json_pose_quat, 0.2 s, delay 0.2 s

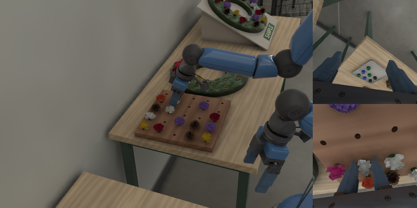R 610 -370 788, 31 -15 -94, 44 90 0, 30. L 453 137 887, 30 0 -95, 0 100 0, 94. Base. Camera 716 800 1618, -2 -81 -58, -99 8 -7
{"right": {"position": [0.610, -0.370, 0.788], "rotation": [0.169, 0.224, 0.959, -0.041], "gripper": 0.030}, "left": {"position": [0.453, 0.137, 0.887], "rotation": [0.151, 0.000, 0.989, 0.000], "gripper": 0.094}, "base": [0.000, 0.000, 0.000]}

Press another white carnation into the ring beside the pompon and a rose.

{"right": {"position": [0.609, -0.371, 0.806], "gripper": 0.025}, "left": {"position": [0.454, 0.137, 0.887]}}
